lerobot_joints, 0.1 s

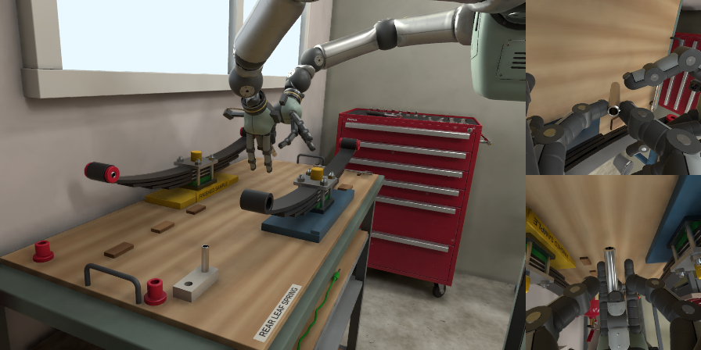R joints 89 35 -109 87 -33 25 -29, 589 -20 154, 0 69 -72, -100 0 1, 24, tips 0 -22 145, 23 102 129, 0 20 147, -23 102 129. L joints 91 35 -113 89 -28 24 -116, 588 18 157, 1 -70 -72, 0 -72 70, 6, tips 0 13 144, 23 -79 145, 0 -11 147, -23 -78 145. Torso joints 804. Base. Camera 183 967 343, 39 -88 -26, -91 -42 5
{"right_j1.pos": 88.8, "right_j2.pos": 34.9, "right_j3.pos": -109.2, "right_j4.pos": 87.4, "right_j5.pos": -32.7, "right_j6.pos": 24.9, "right_j7.pos": -28.8, "right_grip.pos": 19, "right_thumb_x.pos": 0.0, "right_thumb_y.pos": -21.7, "right_thumb_z.pos": 145.0, "right_index_x.pos": 23.0, "right_index_y.pos": 102.4, "right_index_z.pos": 129.3, "right_middle_x.pos": 0.0, "right_middle_y.pos": 19.9, "right_middle_z.pos": 146.7, "right_ring_x.pos": -23.0, "right_ring_y.pos": 102.4, "right_ring_z.pos": 129.2, "left_j1.pos": 91.1, "left_j2.pos": 35.0, "left_j3.pos": -113.0, "left_j4.pos": 89.1, "left_j5.pos": -28.5, "left_j6.pos": 24.3, "left_j7.pos": -116.3, "left_grip.pos": 5, "left_thumb_x.pos": 0.0, "left_thumb_y.pos": 12.8, "left_thumb_z.pos": 144.5, "left_index_x.pos": 23.0, "left_index_y.pos": -78.8, "left_index_z.pos": 145.0, "left_middle_x.pos": 0.0, "left_middle_y.pos": -10.8, "left_middle_z.pos": 146.7, "left_ring_x.pos": -23.0, "left_ring_y.pos": -77.6, "left_ring_z.pos": 145.4, "t1.pos": 804.1, "forward.pos": 0.0, "left.pos": 0.0, "turn_left.pos": 0.0}

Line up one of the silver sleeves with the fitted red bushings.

{"right_j1.pos": 87.8, "right_j2.pos": 33.7, "right_j3.pos": -109.1, "right_j4.pos": 86.6, "right_j5.pos": -32.2, "right_j6.pos": 23.9, "right_j7.pos": -28.5, "right_grip.pos": 19, "right_thumb_x.pos": 0.0, "right_thumb_y.pos": -21.2, "right_thumb_z.pos": 145.4, "right_index_x.pos": 23.0, "right_index_y.pos": 102.4, "right_index_z.pos": 129.4, "right_middle_x.pos": 0.0, "right_middle_y.pos": 20.3, "right_middle_z.pos": 146.8, "right_ring_x.pos": -23.0, "right_ring_y.pos": 103.1, "right_ring_z.pos": 128.4, "left_j1.pos": 91.1, "left_j2.pos": 35.0, "left_j3.pos": -113.0, "left_j4.pos": 89.1, "left_j5.pos": -28.5, "left_j6.pos": 24.3, "left_j7.pos": -116.2, "left_grip.pos": 0, "left_thumb_x.pos": 0.0, "left_thumb_y.pos": 3.2, "left_thumb_z.pos": 140.4, "left_index_x.pos": 23.0, "left_index_y.pos": -78.8, "left_index_z.pos": 145.1, "left_middle_x.pos": 0.0, "left_middle_y.pos": 4.4, "left_middle_z.pos": 140.3, "left_ring_x.pos": -23.0, "left_ring_y.pos": -77.2, "left_ring_z.pos": 145.6, "t1.pos": 804.1, "forward.pos": 0.1, "left.pos": 0.1, "turn_left.pos": 0.0}
